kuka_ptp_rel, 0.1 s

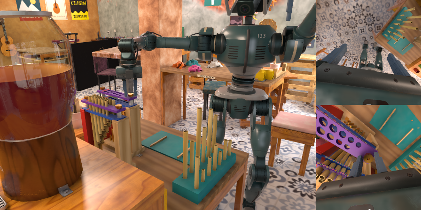R joints 102 66 -101 73 -85 92 160, 492 -491 308, 0 0 -100, -44 90 0, 32. L joints 142 15 -124 54 -41 108 -149, 492 162 612, 0 0 -100, 0 -100 0, 110. Torso joints 425. Base. Camera 1423 -69 615, -90 -28 -34, -29 96 -2

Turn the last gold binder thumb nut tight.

R: PTP_REL {A1 -0.20, A2 -0.05, A3 0.28, A4 -0.11, A5 -0.09, A6 0.14, A7 -5.95}
R: GRIP(39.8)
